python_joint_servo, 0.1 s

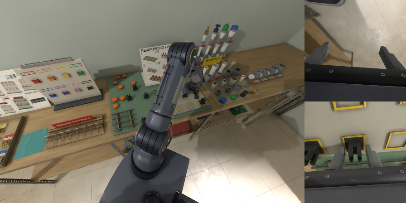R joints 90 34 -20 90 52 39 -94, -2 -701 45, 20 -23 -95, 75 66 0, 44. L joints 15 -5 -3 113 -21 66 -11, 315 363 263, 0 0 -100, 0 100 0, 110. Torso joints 522. Base. Head -66 54. Camera 0 -67 745, 24 -53 -81, -91 -41 0
right.servo_j([1.578, 0.585, -0.341, 1.565, 0.915, 0.679, -1.638])
right.gripper.move(0.044)
left.servo_j([0.265, -0.080, -0.057, 1.974, -0.367, 1.159, -0.188])
left.gripper.move(0.110)
torso.move(0.522)
base.move(0.000, 0.000, 0.000)
head.move(-1.148, 0.950)

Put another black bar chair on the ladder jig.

right.servo_j([1.578, 0.585, -0.342, 1.564, 0.914, 0.680, -1.638])
